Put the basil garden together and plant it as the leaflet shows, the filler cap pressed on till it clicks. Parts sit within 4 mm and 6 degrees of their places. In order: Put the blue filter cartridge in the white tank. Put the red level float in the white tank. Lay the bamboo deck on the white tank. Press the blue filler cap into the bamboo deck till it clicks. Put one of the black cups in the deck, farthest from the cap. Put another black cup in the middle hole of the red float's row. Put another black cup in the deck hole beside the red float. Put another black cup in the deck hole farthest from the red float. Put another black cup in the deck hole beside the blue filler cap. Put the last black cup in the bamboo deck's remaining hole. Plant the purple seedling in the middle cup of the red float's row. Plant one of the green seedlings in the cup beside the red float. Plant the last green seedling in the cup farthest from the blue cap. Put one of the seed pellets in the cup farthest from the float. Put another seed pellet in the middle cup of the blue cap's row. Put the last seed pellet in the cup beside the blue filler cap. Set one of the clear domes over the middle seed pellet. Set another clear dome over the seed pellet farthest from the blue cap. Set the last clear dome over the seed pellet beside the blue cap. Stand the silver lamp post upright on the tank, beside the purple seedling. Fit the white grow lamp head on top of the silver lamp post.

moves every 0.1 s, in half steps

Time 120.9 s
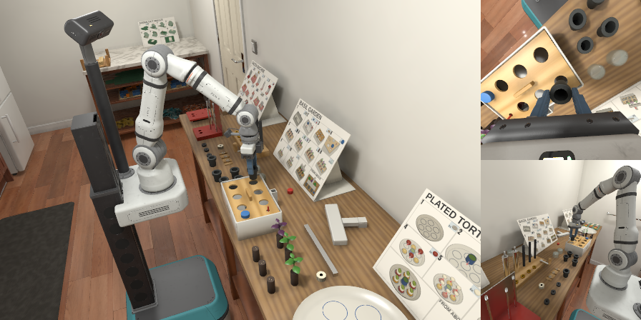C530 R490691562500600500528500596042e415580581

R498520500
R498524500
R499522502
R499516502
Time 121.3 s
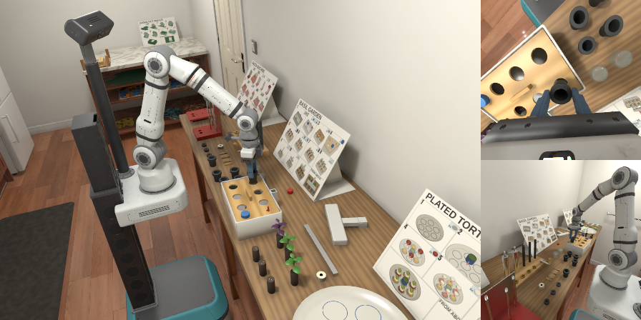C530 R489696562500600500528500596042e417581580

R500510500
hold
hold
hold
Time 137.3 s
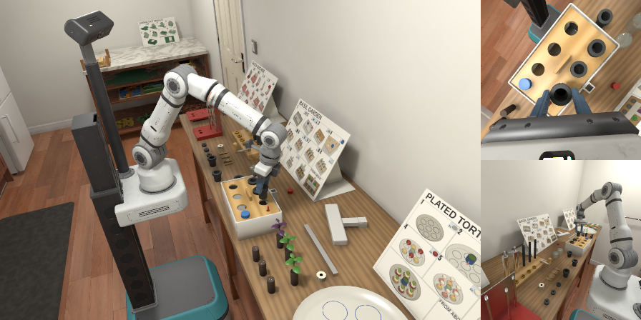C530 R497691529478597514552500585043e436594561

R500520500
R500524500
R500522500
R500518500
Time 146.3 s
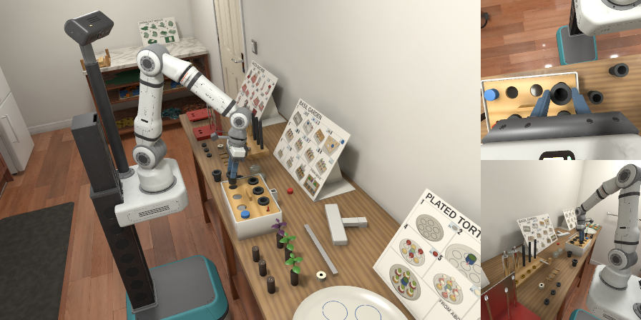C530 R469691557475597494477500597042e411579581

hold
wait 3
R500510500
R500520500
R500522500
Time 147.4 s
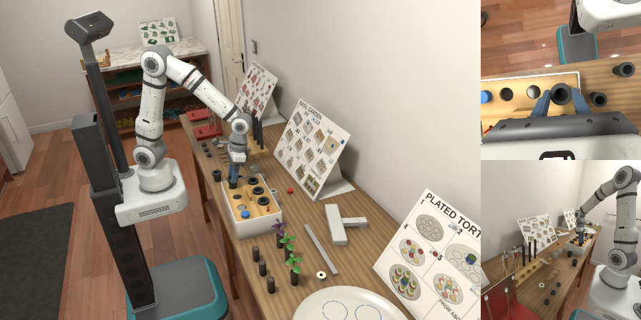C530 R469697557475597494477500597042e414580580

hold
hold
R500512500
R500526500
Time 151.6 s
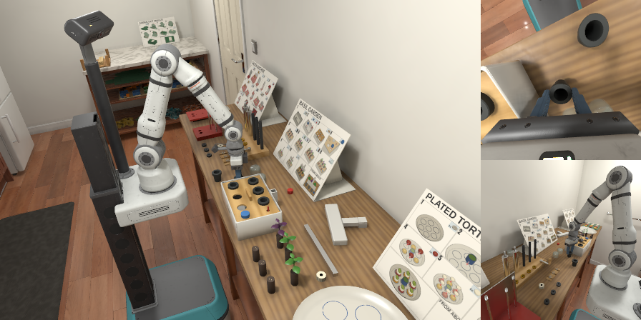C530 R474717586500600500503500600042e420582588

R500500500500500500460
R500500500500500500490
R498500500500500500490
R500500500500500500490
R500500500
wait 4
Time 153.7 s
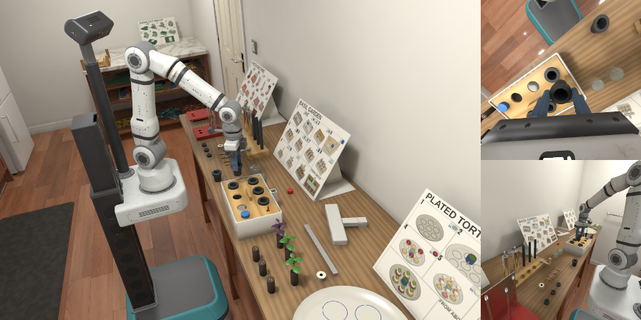C530 R475685558501600501529499596042e401577583

R506502381498528500500
R506504381498526500500
R505512386498524500500
R506520398498520500500
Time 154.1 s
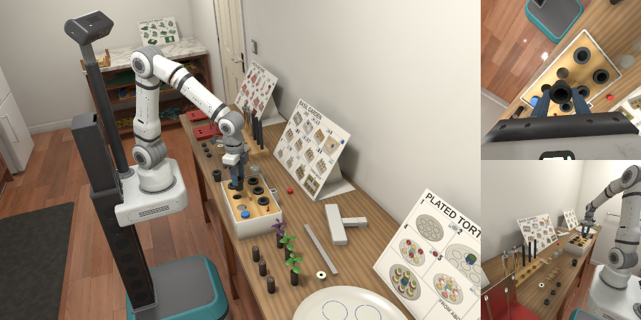C530 R477686533500600501547499588042e408579574

R503526429498512500500
R501528463
R501520485498502500500
hold
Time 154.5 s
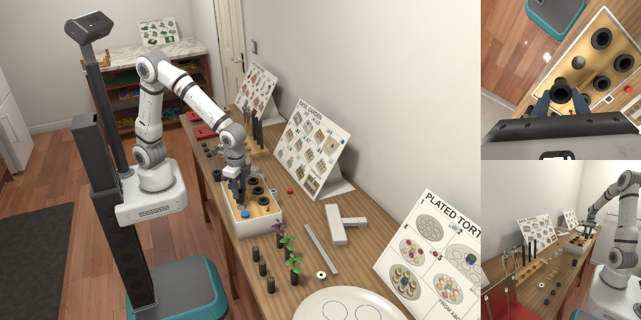C530 R477691523500600500552500585042e413582568

hold
hold
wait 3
R502510500
R501520498
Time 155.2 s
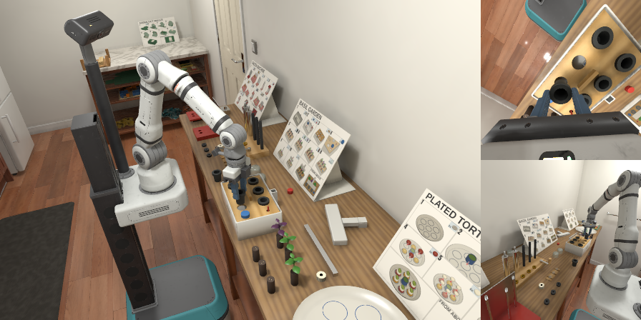C530 R477692523500600500552500585042e414582568

R501524498
R500522500
R500516502
R500510500
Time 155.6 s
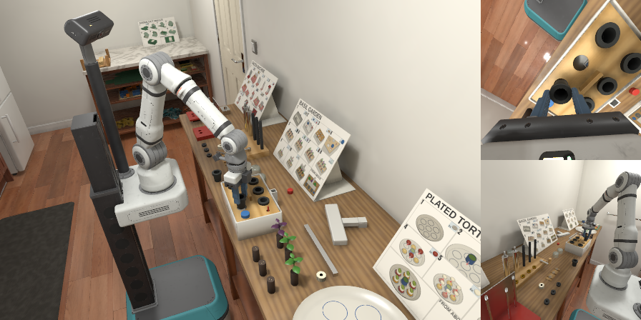C530 R478697523500600500552500585042e416583566

R500504500
hold
R500500500
hold
R500502500
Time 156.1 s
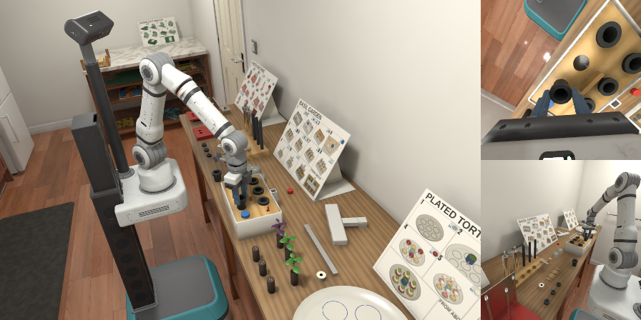C530 R478697523500600500552500585042e416583566

R500510500
R500522500
R500532500
R500534500
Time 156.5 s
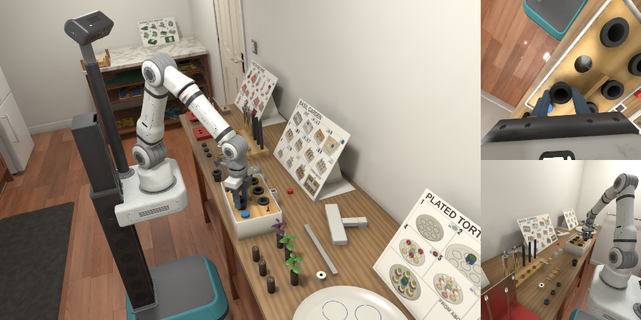C530 R478703523500600500552500585042e418584565

R500524500
R500512500500500500510
hold
R500502500
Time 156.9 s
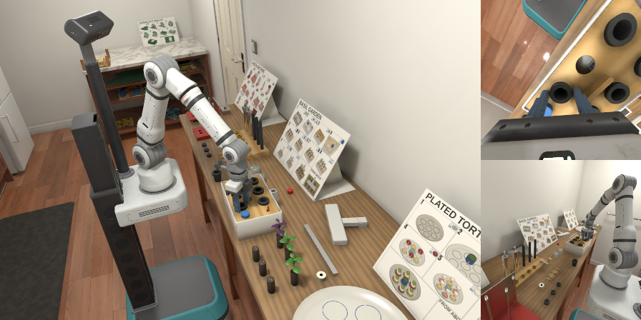C530 R478705523500600500552500585052e420585563

hold
hold
hold
R500484500
R500468500
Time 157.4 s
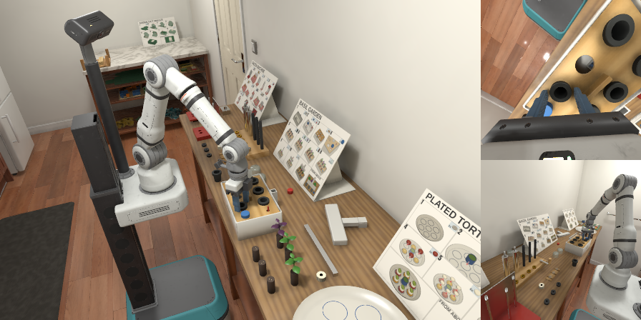C530 R478703523500600500552500585052e419585564

R499450502500498500500
R495442512500496502510
R480458552501490504500
R466482595502484508500
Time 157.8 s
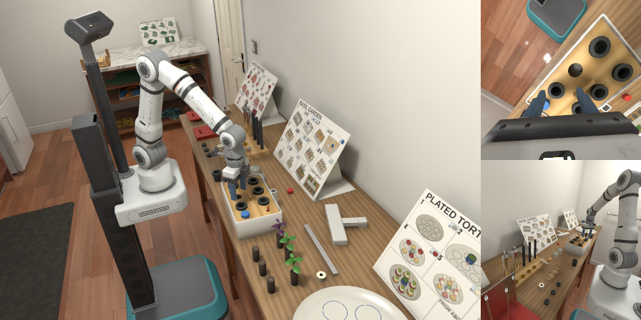C530 R475694531498600500548501588062e413581570

R457500618500480510500
R458508620501478512500
R458512620503476514500
R455514618505474513500
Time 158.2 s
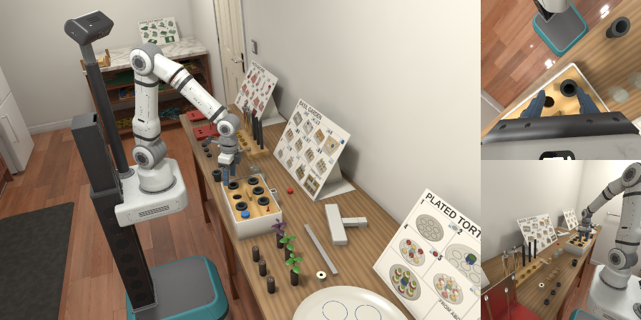C530 R465695556489599500532504595062e405578581

R455514618505474513500
R456512620505476513500
R458514620507476513500
R457516618507478513500
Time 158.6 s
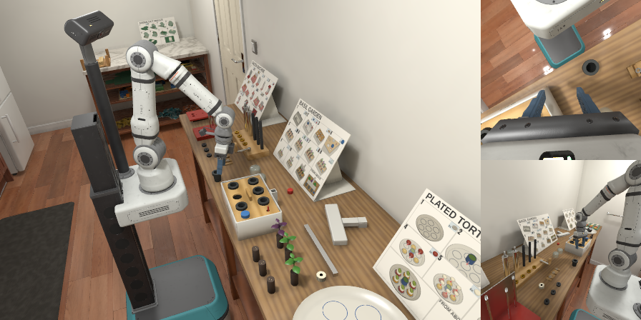C530 R456698582480598500513503599062e400576587

R460524613507480511500
R464530604506484509500
R474534570506490507500
R486532536
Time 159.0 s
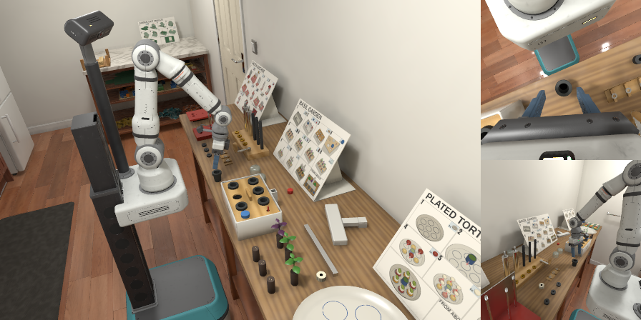C530 R449705600474597500503501600062e403577592

R495520514
hold
R500500502
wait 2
R500500500
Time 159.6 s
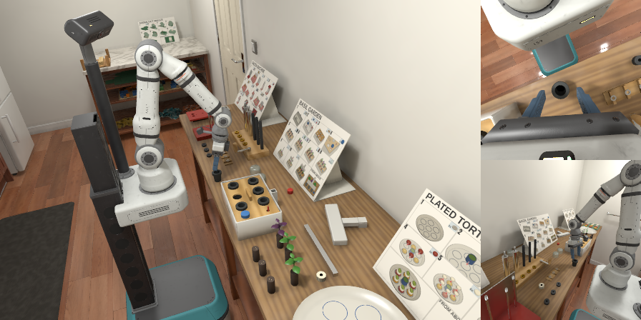C530 R448706602474597501503500600062e405577592

hold
hold
R500514498
R500528498
R500538498
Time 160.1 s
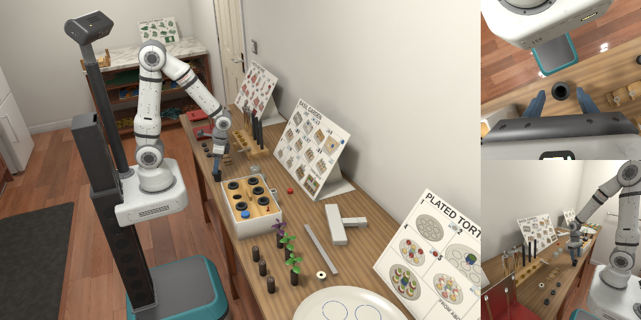C530 R448710601474597501503500600062e408578593

R498540499500500500488
R498530499
R500516500
R500506500
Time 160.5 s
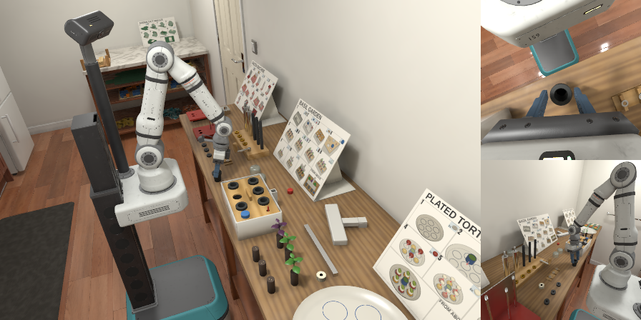C530 R448716601474597501503500600050e415580593

R500502500
hold
R500500500500500500460
R500498500500500500460
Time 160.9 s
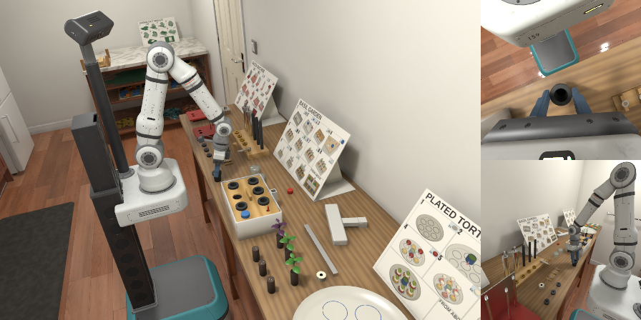C530 R448716601474597501503500600043e415580593

R500500500500500500460
R500500500500500500490
R500500500500500500490
R500500500500500500490
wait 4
R500480500
R500462500
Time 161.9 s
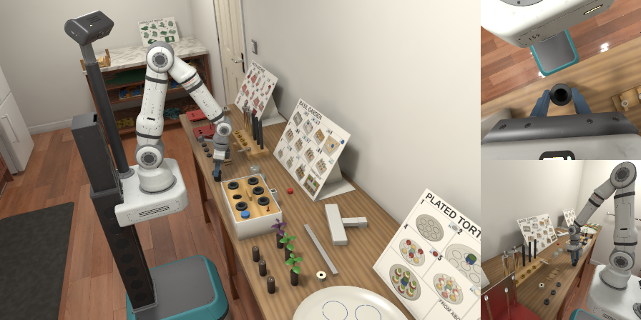C530 R448715601474597501503500600043e413580593

R498448499
R500442494
R514440464500504500500
R528442429500508500500
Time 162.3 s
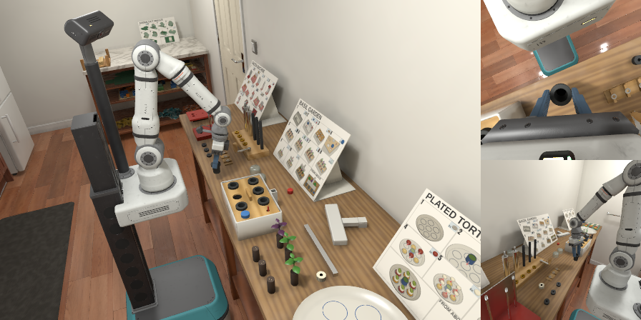C530 R449703598475597502504499600043e402577591

R536448411500512500500
R539456406498512500500
R538460404498512500500
R537462400498512500500
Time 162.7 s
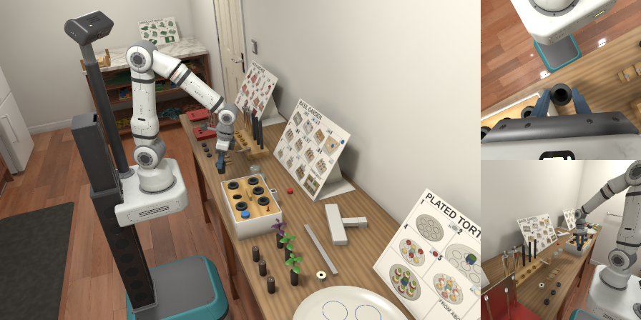C530 R457692578475597505513499599043e400576587

R537462400498514500500
R539462402499514502500
R539466402499512502500
R539476402498512500500
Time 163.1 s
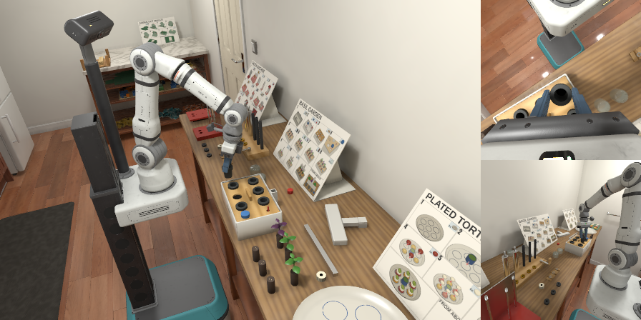C530 R466684557475596507523499597043e406578581

R537504408498510500500
R532530420498506500500
R520542450
R507538480
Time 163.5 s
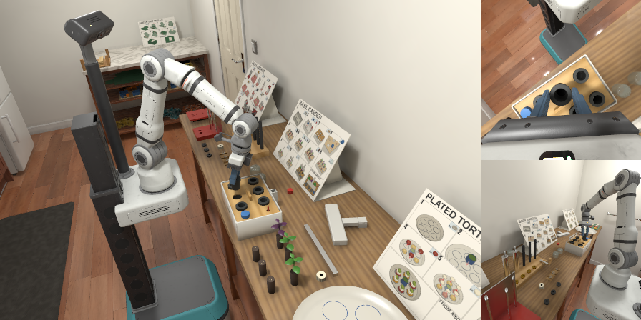C530 R473688540475596508528499596043e416582572

R501522498
hold
hold
R498500500
